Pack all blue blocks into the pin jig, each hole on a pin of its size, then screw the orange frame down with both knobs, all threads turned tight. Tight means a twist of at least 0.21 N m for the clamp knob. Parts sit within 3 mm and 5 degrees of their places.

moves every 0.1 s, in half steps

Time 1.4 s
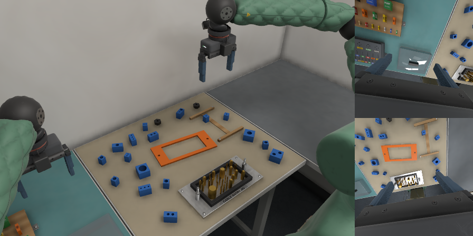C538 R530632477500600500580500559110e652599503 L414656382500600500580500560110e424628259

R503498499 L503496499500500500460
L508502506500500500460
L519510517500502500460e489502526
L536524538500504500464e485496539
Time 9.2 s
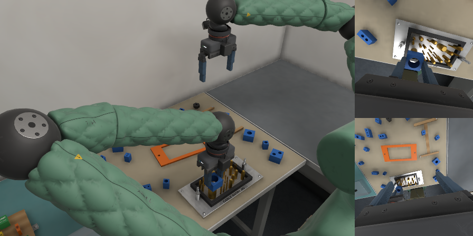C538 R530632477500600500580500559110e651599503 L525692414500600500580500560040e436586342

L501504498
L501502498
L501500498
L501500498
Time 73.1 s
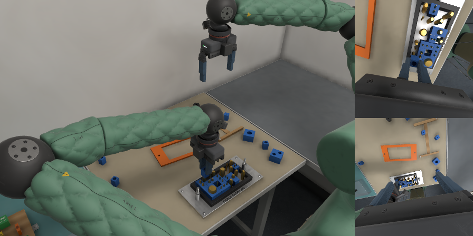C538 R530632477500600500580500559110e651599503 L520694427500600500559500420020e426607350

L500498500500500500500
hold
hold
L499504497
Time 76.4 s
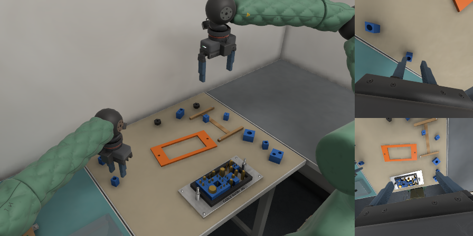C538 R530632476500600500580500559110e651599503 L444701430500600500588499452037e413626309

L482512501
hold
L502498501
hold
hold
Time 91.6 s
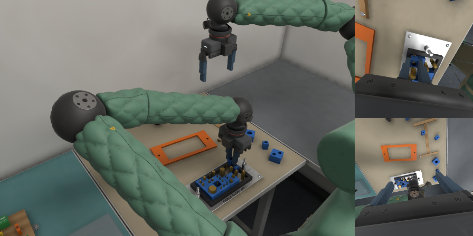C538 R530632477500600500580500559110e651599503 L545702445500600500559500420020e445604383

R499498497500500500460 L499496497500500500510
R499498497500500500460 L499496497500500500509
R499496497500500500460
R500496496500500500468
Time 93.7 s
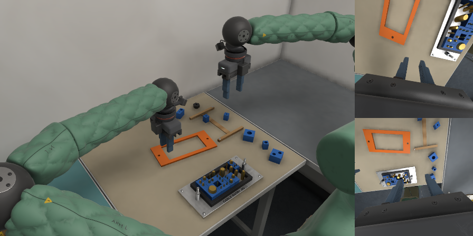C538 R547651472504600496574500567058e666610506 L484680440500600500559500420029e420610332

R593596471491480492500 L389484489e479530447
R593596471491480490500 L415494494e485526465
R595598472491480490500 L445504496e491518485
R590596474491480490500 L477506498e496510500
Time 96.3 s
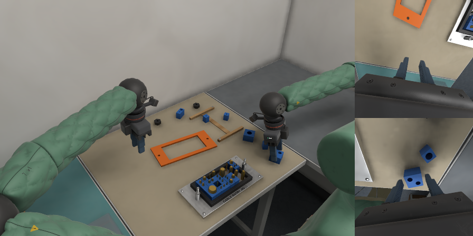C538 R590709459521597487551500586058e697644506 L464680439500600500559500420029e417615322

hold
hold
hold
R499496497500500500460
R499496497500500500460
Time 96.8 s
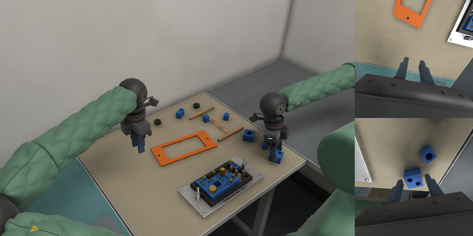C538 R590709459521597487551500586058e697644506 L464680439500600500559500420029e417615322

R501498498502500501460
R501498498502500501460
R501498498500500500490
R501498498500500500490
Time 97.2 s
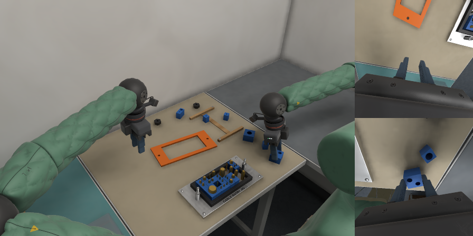C538 R590709459521597488551500586041e697644505 L464680439500600500559500420029e417615322

R499490497500500500490
R497478497
R487458490500504500500e481474505
R469436476500512500500e458458510
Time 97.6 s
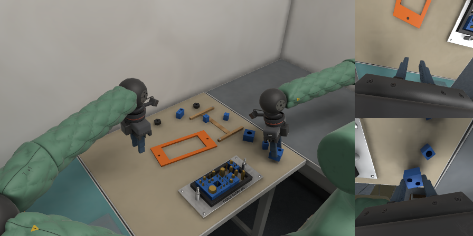C538 R588703458520597487553500585041e696642506 L465680439500600500559500420029e417615322

R443428460500520500500e426448520
R421436446500528500500e397444525
R405450437500532500500e378444525
R398466429500532500500e366448522
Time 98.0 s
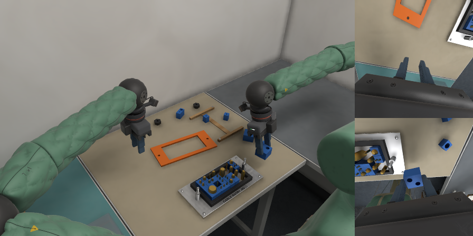C538 R570690446518597484570499572041e676629510 L464680439500600500559500420029e417615322

R403480431500530500500e369458515
R410490436499526502500e378470510
R430498452499516502500e404482506
R456506470499508502500
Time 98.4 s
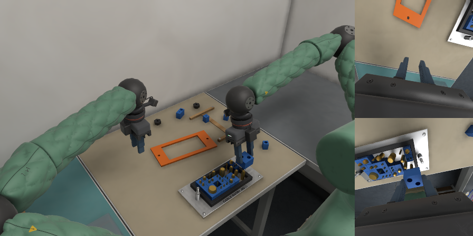C538 R552689434515597481580499560041e650620512 L464680438500600500559500420029e417615322

R480510485
R496510494
R503510499
R502508501
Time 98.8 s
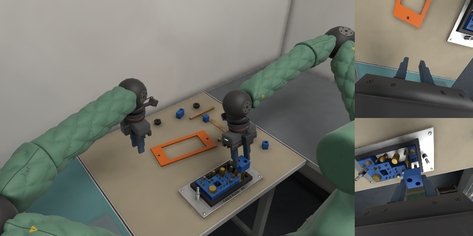C538 R551692433514597481581500559041e646621512 L464680438500600500559500420029e417615322

R500506500
R501504498
R503502499
hold
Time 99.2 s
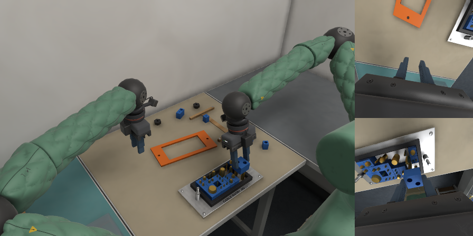C538 R550693433514597481580500559041e646622513 L464680438500600500559500420029e417615322

R503500499
hold
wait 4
R504496500
hold
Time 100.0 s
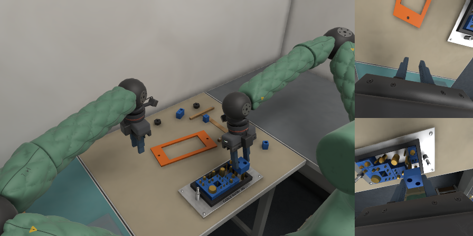C538 R550693433514597481580500559041e646622513 L464680438500600500559500420029e417615322

hold
hold
R504504502
R503510503
R503512503
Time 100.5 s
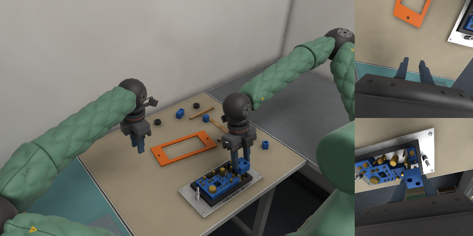C538 R551695433514597481580500559041e646623513 L464680438500600500559500420029e417615322

R502512501
R503514499e493508501
R501518498
R503520499501500498500
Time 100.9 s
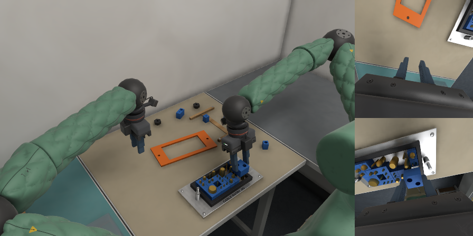C538 R551698433514597480581500559041e646624513 L464680438500600500559500420029e417615322

R504516500
R504506502
hold
hold
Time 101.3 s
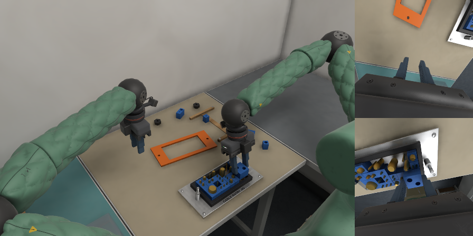C538 R551700433514597480581500559041e645626514 L464680438500600500559500420029e417615322

R504498500500500500517
hold
hold
hold
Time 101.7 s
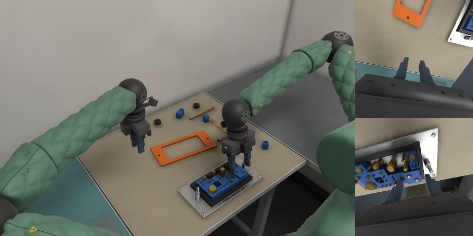C538 R551701433514597480581500559058e645626514 L464680439500600500559500420029e417615322

R502496501
R503486503
R505474509502502501500
R512464532504514502500
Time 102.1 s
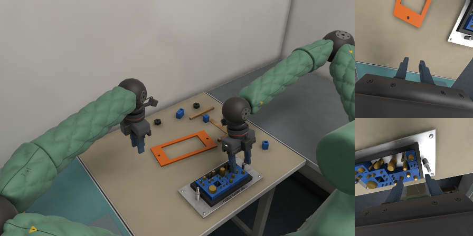C538 R551698435514597480581500559058e647625514 L464680439500600500559500420029e417615322

R522460560507528503500e576492492
R532470586511544505500e606496488
R537484606513556506500e614512484
R538498613515564505500e610520483 L503498499
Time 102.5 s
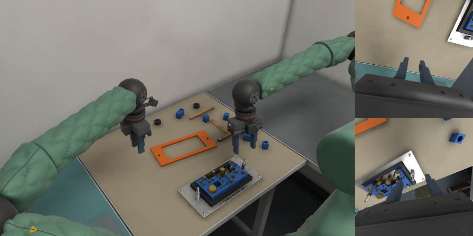C538 R557692452506599484595500531058e669624510 L464680438500600500559500420029e417615322

R538508613516566503500e593522482
R537516615517566501500e580522483
R537522610518562499500e566520485
R535526599516552498500
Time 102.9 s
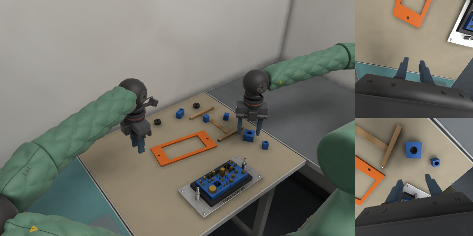C538 R565696477499600495599500483058e688628506 L464680438500600500559500420029e417615322

R529528578512536497500
R518528549505518498500
R509522524503506499500
R503510508
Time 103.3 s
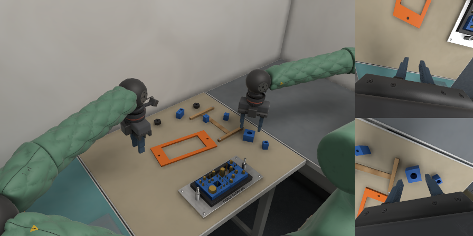C538 R570702489500600500594500466058e694633505 L464680439500600500559500420029e417615322

hold
R499498497
hold
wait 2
R499496497
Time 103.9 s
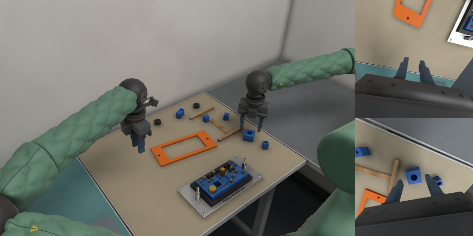C538 R570702490500600500594500466058e694633505 L464680439500600500559500420029e417615322

R497496497
hold
hold
hold
R502514496
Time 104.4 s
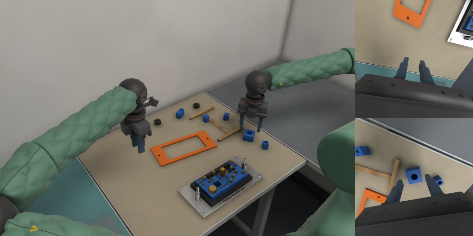C538 R569702490500600500594500466058e694633505 L464680439500600500559500420029e417615322

R500528496
R499528497e488508508
R501520498e487502505
R501508498
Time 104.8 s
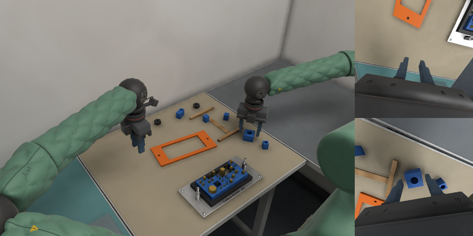C538 R569708489500600500594500466058e693634506 L464680439500600500559500420029e417615322

hold
hold
R501498498500502500460
R501498498500502500460
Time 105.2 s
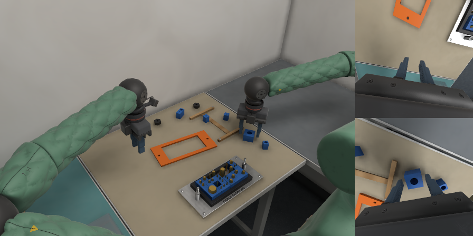C538 R570709489500600500594500465055e693635506 L464680439500600500559500420029e417615322

R501496498500500500460
R499496497500500500460
R499496497500500500490
R501498498500500500490
R501490498500500500490
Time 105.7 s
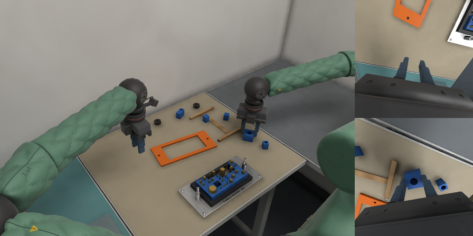C538 R569709489500600500594500465041e693635506 L464680439500600500559500420029e417615322

R498476495
R489458480502492501500
R475438458500476500500
R459434434500460500500e436456511
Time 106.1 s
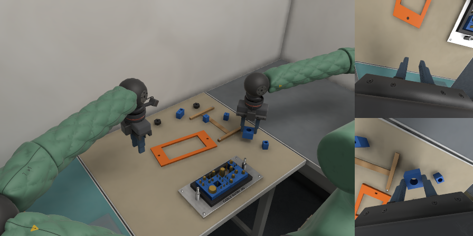C538 R567700485500600500596500474041e690631506 L465680439500600500559500420029e417615322

R445444411500450500500e417450516
R437458396500442500500e400454519
R436472393498438499500e386466520
R436482391498436499500e377472516
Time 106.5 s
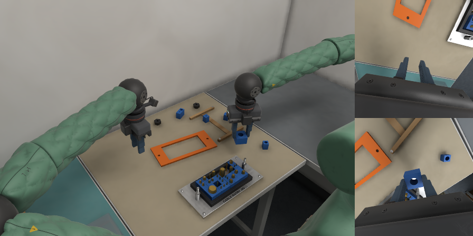C538 R553691464500600500599499516041e670620509 L464680438500600500559500420029e417615322

R434488390500438500500e370476513
R437496396499444502500e371486509
R443506405497456501500e380492504
R459512425497470501500e400498498
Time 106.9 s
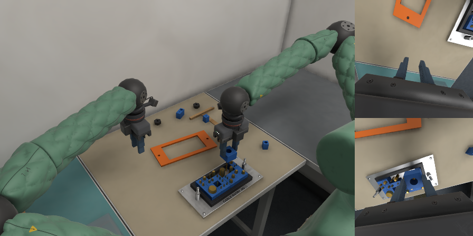C538 R539691442501600500583499555041e642615510 L464680438500600500559500420029e417615322

R475514456499488502500
R490512478
hold
hold
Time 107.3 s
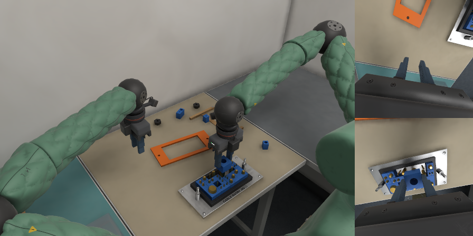C538 R536694435500600500580500560041e634614510 L464680438500600500559500420029e417615322

hold
hold
hold
hold
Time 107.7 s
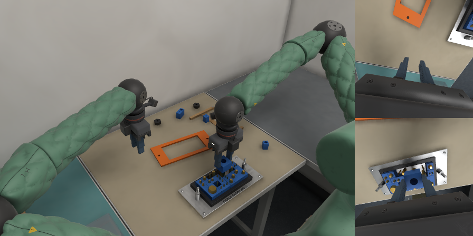C538 R536694435500600500580500559041e634614510 L464680438500600500559500420029e417615322

R504498502
hold
R504498500
hold
